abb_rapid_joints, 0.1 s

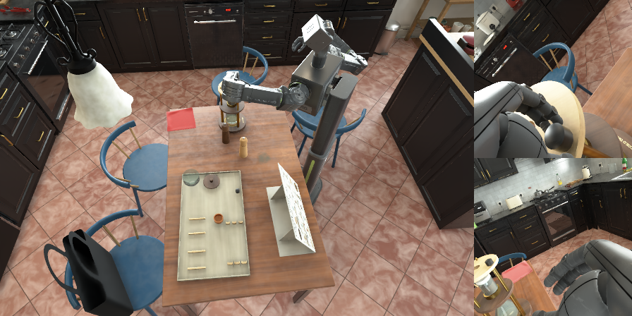R joints -49 43 67 130 120 -67 22, 301 -342 448, 8 86 -50, 100 -9 0, 27, tips 13 20 105, 18 59 106, 3 59 106, -11 60 102, -23 61 92. L joints 120 44 -135 117 105 -25 -7, 461 105 349, 0 1 -100, -42 91 1, 29, tips 12 -19 105, 20 -60 105, 5 -61 105, -8 -35 48, -18 -35 43. Torso joints 863. Base. Camera -268 1220 1516, 32 -49 -81, -84 -55 0
T_ROB_R: MoveAbsJ [-48.7,42.9,67.1,129.8,120.0,-67.2,22.0], vmax, fine, tool0;
T_ROB_R: g_MoveTo 27.1;
T_ROB_R: Set_thumb [12.6,19.5,104.6];
T_ROB_R: Set_index [17.7,59.1,105.7];
T_ROB_R: Set_middle [3.0,59.3,105.8];
T_ROB_R: Set_ring [-10.6,59.8,102.5];
T_ROB_R: Set_little [-23.1,60.9,92.2];
T_ROB_L: MoveAbsJ [120.3,44.0,-134.8,117.1,104.5,-24.8,-6.7], vmax, fine, tool0;
T_ROB_L: g_MoveTo 29.1;
T_ROB_L: Set_thumb [12.4,-18.9,104.5];
T_ROB_L: Set_index [20.2,-60.4,105.2];
T_ROB_L: Set_middle [4.8,-60.9,105.3];
T_ROB_L: Set_ring [-8.1,-35.5,47.9];
T_ROB_L: Set_little [-18.3,-34.8,43.4];
Set_torso [862.7];
Set_base [0.0,0.0,0.0];

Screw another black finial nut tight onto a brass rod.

T_ROB_R: MoveAbsJ [-48.7,43.0,67.3,129.9,120.0,-67.2,22.3], vmax, fine, tool0;
T_ROB_R: Set_thumb [12.5,19.5,104.6];
T_ROB_R: Set_ring [-10.6,59.0,102.4];
T_ROB_L: MoveAbsJ [122.3,43.6,-135.7,124.1,68.6,-28.9,46.3], vmax, fine, tool0;
T_ROB_L: g_MoveTo 29.5;
T_ROB_L: Set_thumb [12.6,-18.5,104.5];
T_ROB_L: Set_index [20.1,-60.2,105.1];
T_ROB_L: Set_middle [4.8,-60.7,105.3];
T_ROB_L: Set_ring [-8.1,-35.0,50.4];
T_ROB_L: Set_little [-18.3,-34.8,44.8];
Set_torso [861.3];
Set_base [-0.1,0.1,0.0];
